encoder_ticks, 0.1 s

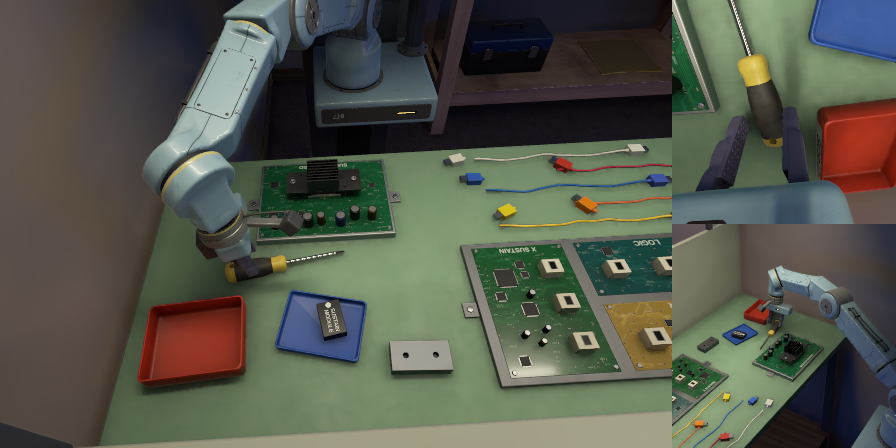R joints 22 62 6 42 -21 92 32, 726 -209 47, 6 18 -98, 98 17 9, 35. Torso joints 464. Camera 1055 -79 570, -61 1 -79, 5 100 -3
2301,2750,2113,2525,1803,3093,2407,35,464

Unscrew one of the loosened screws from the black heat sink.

2289,2735,2085,2499,1799,3145,2478,35,464
